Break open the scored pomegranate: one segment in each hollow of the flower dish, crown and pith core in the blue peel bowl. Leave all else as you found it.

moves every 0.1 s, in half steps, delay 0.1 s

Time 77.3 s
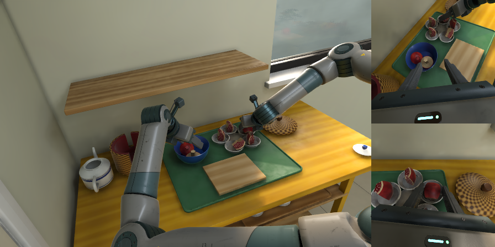C532 R558661492490569572599501513057e639576462 L493634431533578554585500448070e468613316

R507440456496500501518
R509438440486498499500
R510438426476496498500
R513444417468494498500
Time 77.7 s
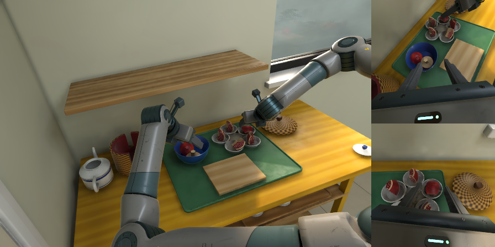C532 R559654486490570571599501513071e640570462 L493634431533578554585500448070e468613316

R514448413461492498500
R514452413457492497500
R513454415460492496500
R510462426466494497500
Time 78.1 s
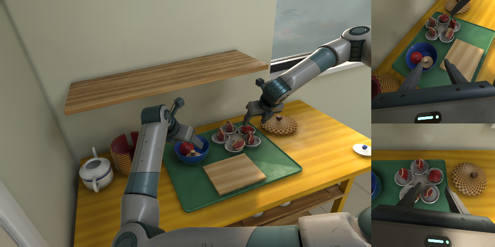C532 R561643470488584552598503517075e646562463 L493634431533578554585500448070e468613316

R508472444474496498500e513480499
R506484468484498498500
hold
R501498494
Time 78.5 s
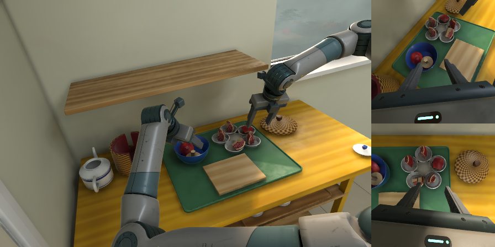C532 R562637460488592537598505520075e649558462 L493634431533578554585500448070e468613316

hold
hold
hold
hold
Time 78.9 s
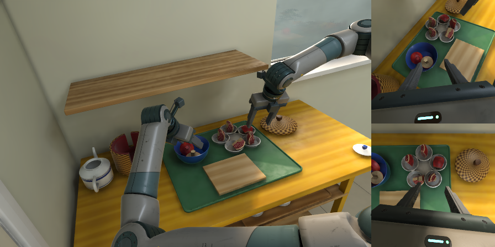C532 R562637459488593536598505520075e649558462 L493634431533578554585500448070e468613316

hold
hold
hold
hold
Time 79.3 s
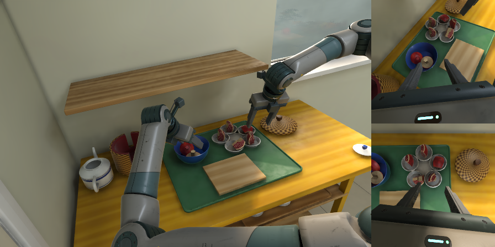C532 R562637459488593536598505520075e649558462 L493634431533578554585500448070e468613316

done
